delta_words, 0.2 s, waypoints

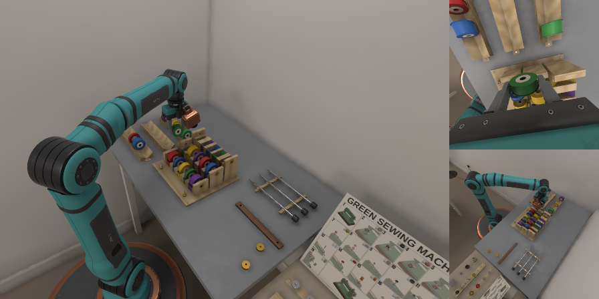R -172 654 992, -1 100 0, 79 0 61, 55. Camera 811, 4 61 79, 100 -6 0

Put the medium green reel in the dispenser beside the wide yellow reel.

R right 50 down 25 near 25 tipaway 0 close 10
